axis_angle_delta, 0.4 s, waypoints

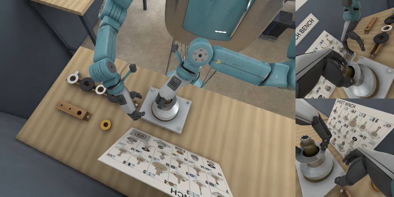R 478 -147 123, -37 32 -87, 86 47 -19, 55, tips 15 12 125, 22 82 126, 5 82 126. L 424 -54 170, 1 -1 -100, -94 34 -1, 49, tips 15 -14 124, 21 -79 125, 4 -77 124. Base. Camera 643 -20 725, -32 -17 -93, -39 92 -4

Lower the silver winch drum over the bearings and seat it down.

right position: 0.1 0.0 -0.1; rotation: 0.25 0.97 0.03 0.1; thumb: 0.0 -0.1 0.0; index: 0.0 0.0 0.0; middle: 0.0 0.0 0.0
left position: -0.3 0.1 -1.9; rotation: 0.07 0.15 -0.99 4.9; gripper: 5.0; thumb: 0.0 -0.1 0.0; index: 0.0 0.0 0.1; middle: 0.1 -0.3 0.2
base: 0.0 0.0 0.0
